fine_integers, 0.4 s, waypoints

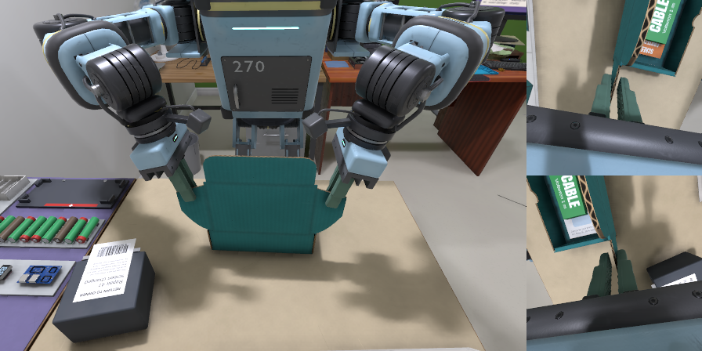R 585 -125 969, 1 25 -97, 100 -2 1, 10. L 593 129 968, 0 -23 -97, -100 2 0, 10. Base. Camera 949 25 1293, -79 -4 -62, -4 100 -1
58502,-12525,96948,-21158,-20696,-2753,980,59256,12916,96769,20706,-21240,2497,1032,0,0,0

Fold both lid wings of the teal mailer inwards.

58501,-12523,96952,-21161,-20693,-2750,0,59238,12916,96769,20697,-21223,2469,8,-11,0,0
